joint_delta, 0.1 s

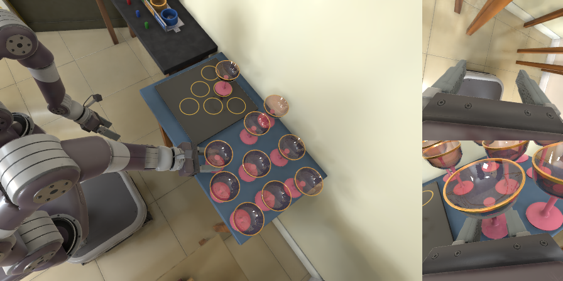R joints -7 4 52 99 45 -45 161, 547 -239 838, 81 -40 -43, -44 -90 1, 44. L joints 14 9 73 111 -40 -41 -149, 304 154 628, 40 -33 -85, 6 -92 39, 94. Torso joints 524. Base. Camera 367 -372 1515, 28 27 -92, 82 -56 9

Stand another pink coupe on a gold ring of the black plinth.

R506509498489495504500500 B500500500
